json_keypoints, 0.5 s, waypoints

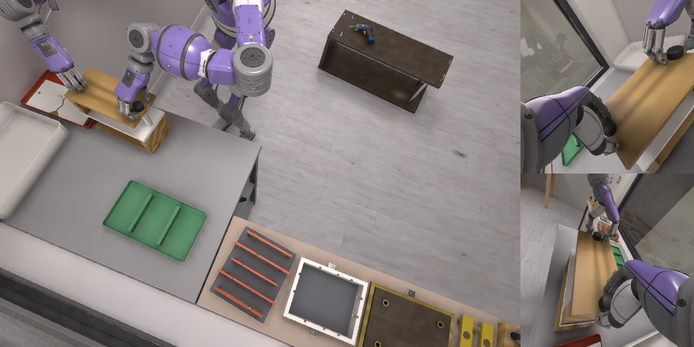R 551 -74 987, -1 -1 -100, 22 97 -1, 44, tips 15 17 125, 21 76 125, 4 76 125, -13 76 122. L 486 141 987, 0 -1 -100, -100 1 0, 43, tips 15 -18 124, 21 -75 126, 4 -76 125, -13 -77 122. Base. Camera 621 741 1721, -28 -22 -94, -67 74 3
{"right": {"points": [551.6, -73.0, 1107.2, 543.5, -105.0, 987.5, 557.7, -42.8, 986.9], "thumb": [14.9, 17.3, 124.6], "index": [21.0, 76.3, 125.5], "middle": [3.7, 75.7, 125.3], "ring": [-12.8, 76.3, 121.6]}, "left": {"points": [486.2, 141.7, 1106.6, 454.9, 141.0, 986.5, 517.8, 140.6, 986.6], "thumb": [14.8, -17.9, 124.0], "index": [20.9, -75.4, 125.9], "middle": [3.9, -76.1, 125.3], "ring": [-12.7, -76.5, 121.6]}, "base": [0.0, 0.0, 0.000]}

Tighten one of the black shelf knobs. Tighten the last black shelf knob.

{"right": {"points": [552.0, -73.8, 1106.5, 555.0, -106.1, 986.6, 547.2, -42.5, 986.4], "thumb": [14.7, 17.1, 124.5], "index": [21.1, 77.1, 125.7]}, "left": {"points": [488.0, 140.3, 1105.6, 458.1, 129.8, 985.6, 518.0, 150.5, 985.6], "thumb": [14.8, -17.2, 124.0], "index": [20.9, -76.3, 124.8], "middle": [3.9, -76.2, 125.2], "ring": [-12.7, -76.3, 121.6]}, "base": [0.0, -0.1, 0.000]}
